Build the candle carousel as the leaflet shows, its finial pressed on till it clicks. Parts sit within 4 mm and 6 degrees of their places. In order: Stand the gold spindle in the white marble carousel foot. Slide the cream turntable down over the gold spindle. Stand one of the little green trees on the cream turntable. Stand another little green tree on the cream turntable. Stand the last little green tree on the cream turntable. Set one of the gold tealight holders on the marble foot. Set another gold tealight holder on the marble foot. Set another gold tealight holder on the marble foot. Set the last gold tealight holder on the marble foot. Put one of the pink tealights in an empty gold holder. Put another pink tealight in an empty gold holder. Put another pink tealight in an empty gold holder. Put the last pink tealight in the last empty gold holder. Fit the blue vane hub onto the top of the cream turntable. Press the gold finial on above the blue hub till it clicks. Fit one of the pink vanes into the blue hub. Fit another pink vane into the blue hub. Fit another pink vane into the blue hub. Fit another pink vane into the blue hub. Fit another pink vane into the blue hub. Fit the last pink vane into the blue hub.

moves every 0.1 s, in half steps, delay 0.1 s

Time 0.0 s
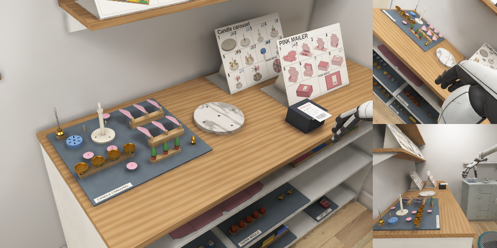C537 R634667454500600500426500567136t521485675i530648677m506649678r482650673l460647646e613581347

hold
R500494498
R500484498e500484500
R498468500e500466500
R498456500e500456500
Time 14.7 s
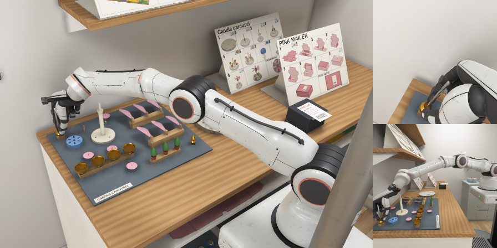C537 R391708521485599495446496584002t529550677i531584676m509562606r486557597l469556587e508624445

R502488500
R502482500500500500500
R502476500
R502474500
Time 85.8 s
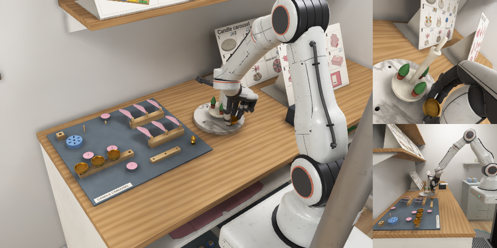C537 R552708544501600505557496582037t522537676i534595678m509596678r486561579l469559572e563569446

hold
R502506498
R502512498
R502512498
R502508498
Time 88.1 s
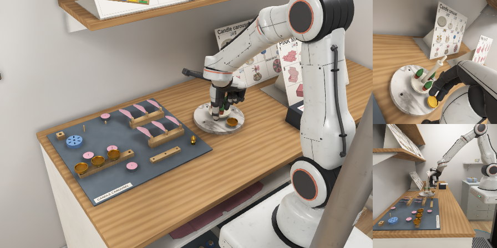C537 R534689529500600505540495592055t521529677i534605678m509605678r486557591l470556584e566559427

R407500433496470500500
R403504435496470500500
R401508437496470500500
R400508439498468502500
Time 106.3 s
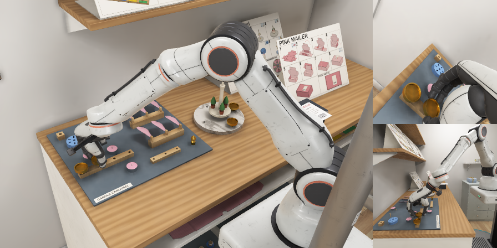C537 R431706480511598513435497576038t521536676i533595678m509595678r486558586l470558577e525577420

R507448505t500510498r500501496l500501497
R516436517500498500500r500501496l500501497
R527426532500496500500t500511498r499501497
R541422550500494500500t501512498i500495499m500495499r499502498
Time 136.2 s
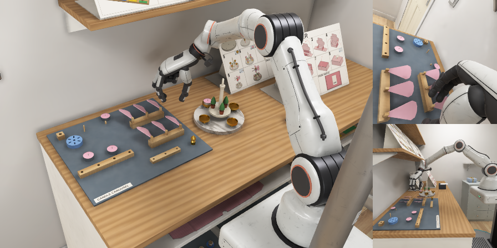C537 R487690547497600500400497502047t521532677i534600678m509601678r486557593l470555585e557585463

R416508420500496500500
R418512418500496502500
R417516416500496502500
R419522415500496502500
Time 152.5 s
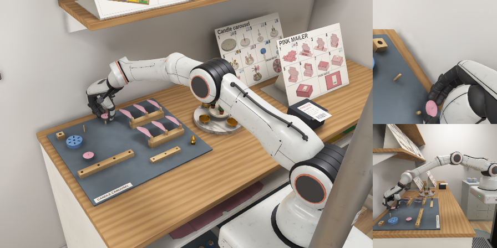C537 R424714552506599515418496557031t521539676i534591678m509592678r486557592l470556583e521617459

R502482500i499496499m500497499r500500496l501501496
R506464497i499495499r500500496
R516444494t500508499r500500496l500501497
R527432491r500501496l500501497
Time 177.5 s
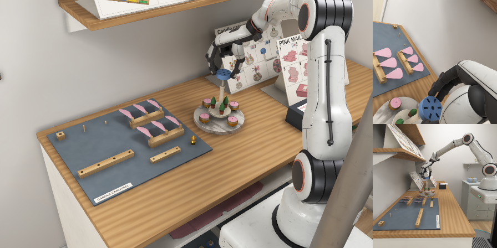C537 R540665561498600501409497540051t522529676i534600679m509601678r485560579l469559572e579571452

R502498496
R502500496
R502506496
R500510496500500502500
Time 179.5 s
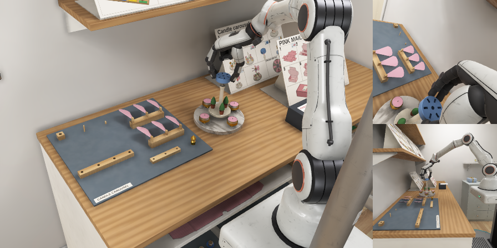C537 R540669560497600501409497541051t522529676i534600679m509601678r485560579l469559572e579571453

R500518496
R500524498
R502522498
R502518496
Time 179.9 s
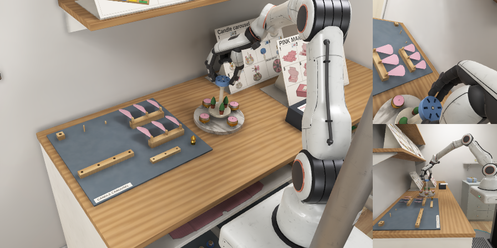C537 R540673560497600501409497541051t522529676i534600679m509601678r485560579l469559572e579572454

R502512498
R500504498
hold
hold
Rt500507499i499496499m500497499
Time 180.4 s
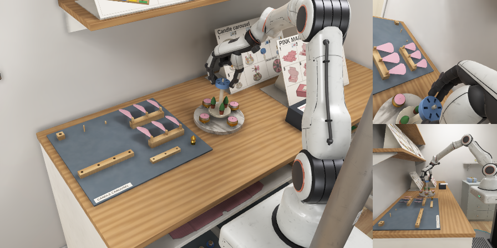C537 R540675560497600501409497541051t522528676i534601678m509602678r485560579l469559572e579573454

Rt500501500i500499500m500499500l500500501
R500498498t500499500i500501500m500501500l500500501
R500496498t500499500i500502500m500502500l501500500
R502494496t500498500i500503500m500503500l501500500
R502490496t500498500i500503500m500503500
R502482498t500494500i500508500m500506500r500498505l501498503
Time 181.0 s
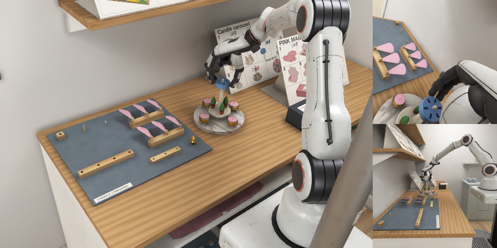C537 R540674560497600501409497541056t522526677i534603679m509604678r485561579l469559572e579572454

R500474498t500496500l500498504
R500468498t500498500r501496506l501497508
R500466498i500501499r500499508l500499505
R500478498t500501500l501500504
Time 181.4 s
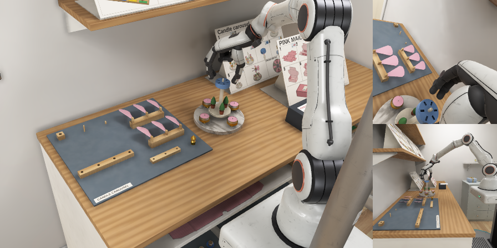C537 R540668560497600501409497541067t521522676i534611678m509610678r486557587l469556580e579571452

Rr500501505l501500502
Rr500500503l501500502
Rr500500503l500500502
R499496494t500503500i500498500m500497500l501499503
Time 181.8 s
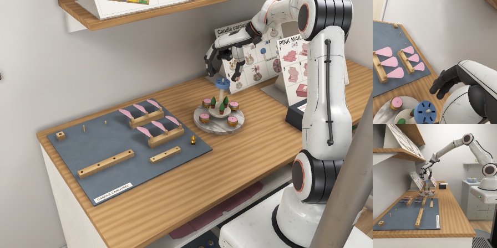C537 R540668560497600501409497541066t521523676i534610678m509610678r486557592l469556582e579571452

R492500479t500508500i500492500m500491500r500500501l501499502
R482506458t500512500i500489500m500488500
R470512439t500511500i500489500m500488500
R461516427500502502500t500510500i500489500m500489500
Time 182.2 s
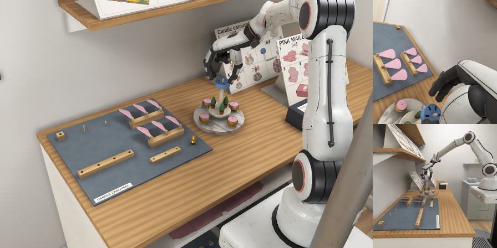C537 R536669552497600501409497541043t521534677i534600678m509598678r486557594l470555584e578567447

R452526418500504502500t500508500i500491500m500495500
R447536411t500503500i499496500m500496500
R445546411500502502500t500503500i499498500m500499500
R448556415500502502500t500502499m500497499r500500499
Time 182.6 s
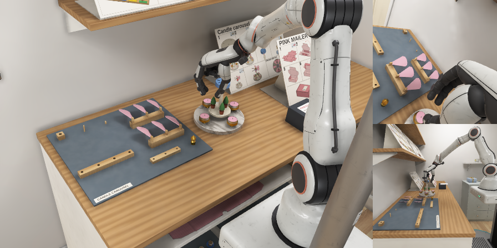C537 R524677534496600502410495543030t522540677i533592678m509591678r486557594l470555584e575561436

R452568420500504502500t500501500i500499500m500499500r500499500
R459574432t500503499i500499500m500498499r500500499
R471576449500502502500t500508498i500497499m500497499r500500496l500501497
R480572464t500501500i500501500m499500500r500501500l501500500
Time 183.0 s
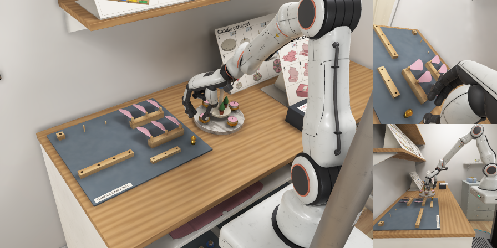C537 R515693520496600502411495545023t522545676i533590678m509589677r486557593l470556584e572561434

R490560479t500502500i500499500m500499500r500500499l500500499
R495546488t500495502i500501501m500503501r500500502l500500502
R500526496l500500501
R500508498502500502500t500497501
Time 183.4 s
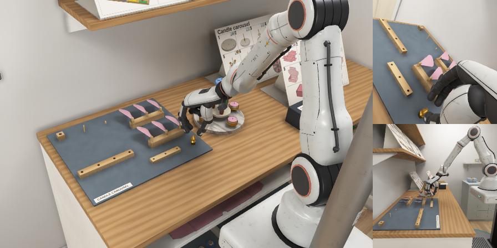C537 R513704517495600502411495545026t522543677i533590678m509590678r486557593l469556584e569564439

hold
R502496498
R502500498
R502514500
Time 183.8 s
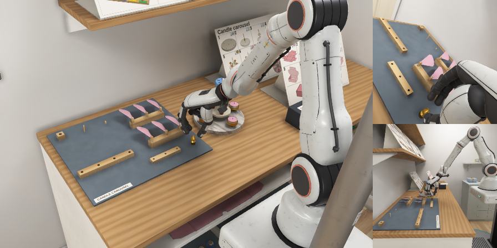C537 R513704517495600503411494545027t522542677i533591678m509591678r486557593l470555584e569564439

R502528502
R502536502
R500534500
R500526498
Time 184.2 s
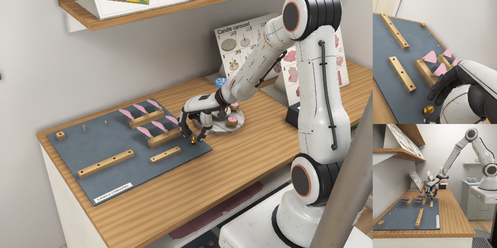C537 R513711517495600503411494545027t522542677i533591678m509591678r486557593l470555584e568567445

R502518498
R502508498
hold
hold
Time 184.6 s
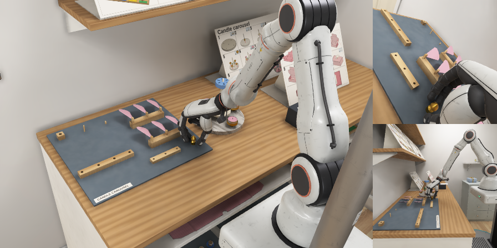C537 R513714517495600503411494545027t522542677i533591678m509591678r486557593l470555584e567568446

hold
Rt500504500i500497500m500497500
Rt500506500i500495500m500495500
Rt500506500i500494500m500495500
Rt500506500i500494500m500495500
Rt500505500i500494500m500495500
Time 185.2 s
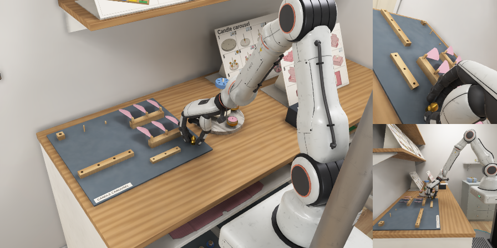C537 R513714517495600503411494545016t522548677i533585678m509586678r486557593l470555584e567568446

Rt500505500i500494500m500495500
Rt499503500i500494500m500495500
Rt499500499i500494499m500500499
Rt500507497i500497498m500497498
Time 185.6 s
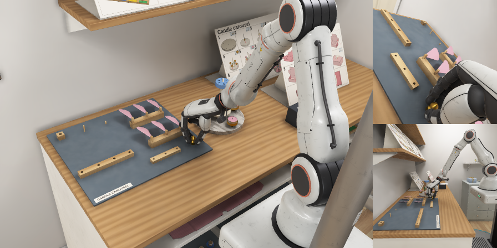C537 R513714517495600503411494545008t522551678i534580679m509582679r486557593l470555584e567568446

Rt501514496i499497498m500495498r500500496l501501497
R502496500t502516495i499497498m500494497l501501496
R502482500t501512497m499494498r500500496
R502464502i499495498r500500496l501501496
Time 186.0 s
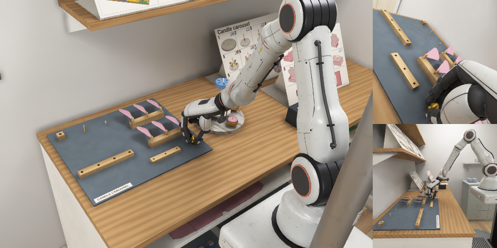C537 R513713517495600503411494545006t522553676i534579678m509582678r486557590l470556582e567568446

R511444509m499494497r500500496
R522432518t501512496i498494498m500493497r500501496l501501497
R533420531t501513495m500492496r500501496l500501497
R540412544t501514495i498493498r500501496l500501497
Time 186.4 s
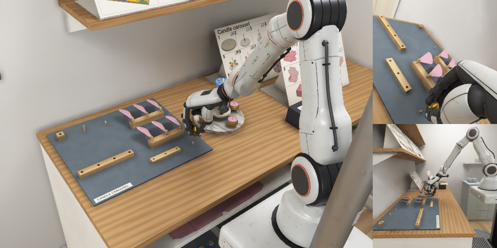C537 R516701520494600504411493545005t522554676i534578678m508581678r486558585l470558577e572563438

R547410554r499501496l500501497
R552412559t501514496r499501497l500501497
R553416567r499502498
R551418573
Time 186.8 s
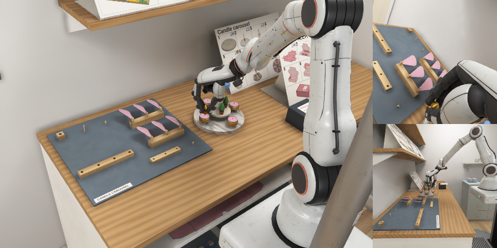C537 R526682532494600504411493545005t522554676i533578678m509581678r486559581l469559573e577561435

R548424578
R542436578r500502499
R533452575
R527466568
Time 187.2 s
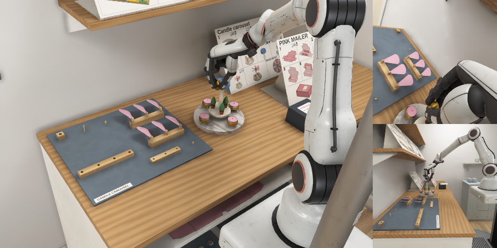C537 R535668547494600503411494545005t522554676i533578678m509581678r486560580l469559573e579563440

R521486550
R516500537
R508504517502502500500
R502500504
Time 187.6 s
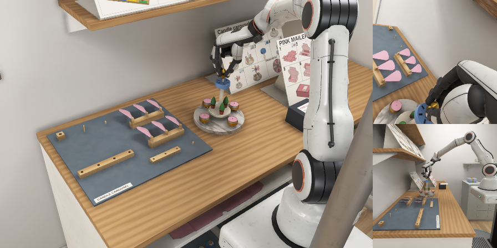C537 R541665559495600502411494545005t522554676i533578678m509581678r486561580l469559572e580569449

hold
hold
R500504496502500498500
R501508494
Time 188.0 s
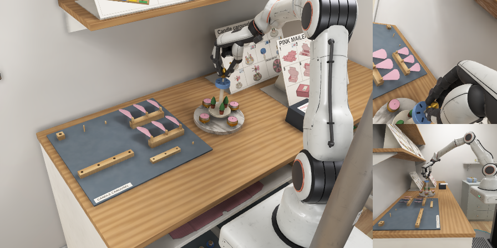C537 R541665560495600503411494546005t522554676i533578678m509581678r486561580l469559572e580569449

R501508494502500498500
R502504498
R500504498
R500506498
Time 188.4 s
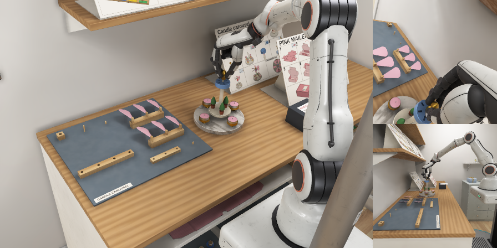C537 R541667559496600504411495546005t522554676i533578678m509581678r486561580l469559572e580569449

hold
hold
hold
hold
R502502496
